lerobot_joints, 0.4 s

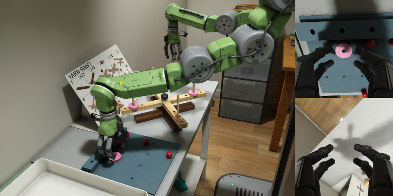R joints 16 7 56 37 44 -125 -108, 557 -332 145, 0 0 -100, -72 70 0, 45, tips 19 -30 147, 18 30 147, -18 30 146, -18 -30 146. L joints 22 24 35 24 30 -99 92, 572 392 50, 0 0 -100, -11 -99 0, 49, tips 18 32 146, 18 -32 147, -18 -32 147, -18 32 147. Torso joints 784. Base. Camera 143 1050 703, 34 -80 -49, -93 -36 -5
{"right_j1.pos": 15.9, "right_j2.pos": 6.8, "right_j3.pos": 56.0, "right_j4.pos": 37.5, "right_j5.pos": 43.8, "right_j6.pos": -124.9, "right_j7.pos": -108.1, "right_grip.pos": 35, "right_thumb_x.pos": 18.7, "right_thumb_y.pos": -30.4, "right_thumb_z.pos": 146.8, "right_index_x.pos": 18.4, "right_index_y.pos": 30.2, "right_index_z.pos": 146.6, "right_middle_x.pos": -18.4, "right_middle_y.pos": 30.4, "right_middle_z.pos": 146.4, "right_ring_x.pos": -18.4, "right_ring_y.pos": -30.2, "right_ring_z.pos": 146.0, "left_j1.pos": 21.6, "left_j2.pos": 23.7, "left_j3.pos": 34.9, "left_j4.pos": 23.7, "left_j5.pos": 30.3, "left_j6.pos": -99.0, "left_j7.pos": 92.4, "left_grip.pos": 38, "left_thumb_x.pos": 18.2, "left_thumb_y.pos": 32.2, "left_thumb_z.pos": 146.5, "left_index_x.pos": 18.4, "left_index_y.pos": -32.3, "left_index_z.pos": 146.6, "left_middle_x.pos": -18.4, "left_middle_y.pos": -32.3, "left_middle_z.pos": 146.8, "left_ring_x.pos": -18.4, "left_ring_y.pos": 32.3, "left_ring_z.pos": 146.7, "t1.pos": 784.1, "forward.pos": 0.0, "left.pos": 0.0, "turn_left.pos": 0.0}

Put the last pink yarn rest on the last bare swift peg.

{"right_j1.pos": 15.9, "right_j2.pos": 6.8, "right_j3.pos": 56.0, "right_j4.pos": 37.5, "right_j5.pos": 43.8, "right_j6.pos": -124.9, "right_j7.pos": -108.1, "right_grip.pos": 35, "right_thumb_x.pos": 18.8, "right_thumb_y.pos": -30.4, "right_thumb_z.pos": 146.9, "right_index_x.pos": 18.4, "right_index_y.pos": 30.3, "right_index_z.pos": 146.7, "right_middle_x.pos": -18.4, "right_middle_y.pos": 30.3, "right_middle_z.pos": 146.5, "right_ring_x.pos": -18.4, "right_ring_y.pos": -30.9, "right_ring_z.pos": 146.2, "left_j1.pos": 21.6, "left_j2.pos": 27.5, "left_j3.pos": 27.8, "left_j4.pos": 22.1, "left_j5.pos": 27.4, "left_j6.pos": -92.1, "left_j7.pos": 89.4, "left_grip.pos": 39, "left_thumb_x.pos": 17.9, "left_thumb_y.pos": 32.7, "left_thumb_z.pos": 146.6, "left_index_x.pos": 18.4, "left_index_y.pos": -32.5, "left_index_z.pos": 146.1, "left_middle_x.pos": -18.4, "left_middle_y.pos": -33.1, "left_middle_z.pos": 147.1, "left_ring_x.pos": -18.4, "left_ring_y.pos": 32.5, "left_ring_z.pos": 147.1, "t1.pos": 784.2, "forward.pos": 0.1, "left.pos": 0.0, "turn_left.pos": 0.0}
